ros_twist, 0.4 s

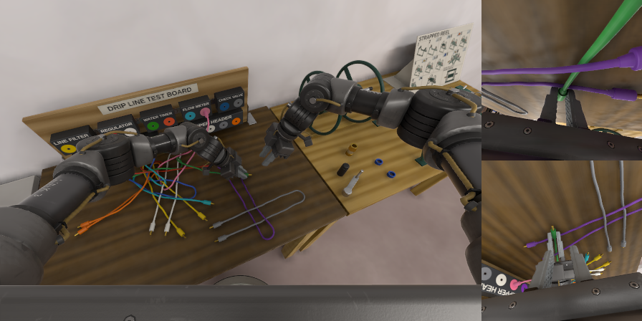R 551 -84 139, -7 41 -91, -98 -17 0, 28. L 564 -12 16, 3 -57 -82, 100 5 0, 14. Base. Head 0 54. Camera 123 0 723, 58 0 -81, 0 -100 0

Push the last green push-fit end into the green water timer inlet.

right_twist: {linear: {x: 0.000, y: 0.000, z: 0.000}, angular: {x: 0.00, y: 0.00, z: 0.00}}
right_gripper: {position: 0.028}
left_twist: {linear: {x: 0.007, y: 0.003, z: 0.015}, angular: {x: 0.00, y: 0.00, z: 0.01}}
left_gripper: {position: 0.000}
cmd_vel: {linear: {x: 0.000, y: 0.000}, angular: {z: 0.000}}
head: {pan: 0.00, tilt: 0.00}
